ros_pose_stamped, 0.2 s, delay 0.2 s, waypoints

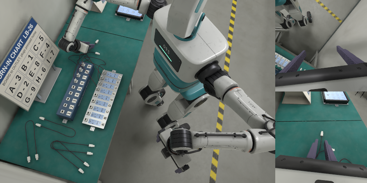R 375 -440 46, -55 -35 -76, -54 84 -1, 25. L 363 376 260, 0 0 -100, 0 100 0, 128. Base. Camera 561 436 1183, -23 -36 -91, -87 50 2
right_pose: {position: {x: 0.3755, y: -0.4401, z: 0.0461}, orientation: {x: 0.262, y: -0.900, z: 0.100, w: 0.333}}
right_gripper: {position: 0.0249}
left_pose: {position: {x: 0.3628, y: 0.3757, z: 0.2598}, orientation: {x: 0.000, y: 1.000, z: 0.000, w: 0.000}}
left_gripper: {position: 0.1280}
base: {forward: 0.0000, left: 0.0000, turn_left: 0.000}

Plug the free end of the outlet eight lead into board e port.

right_pose: {position: {x: 0.3718, y: -0.4407, z: 0.0389}, orientation: {x: 0.261, y: -0.900, z: 0.101, w: 0.335}}
left_pose: {position: {x: 0.3629, y: 0.3761, z: 0.2593}, orientation: {x: 0.000, y: 1.000, z: 0.000, w: 0.000}}
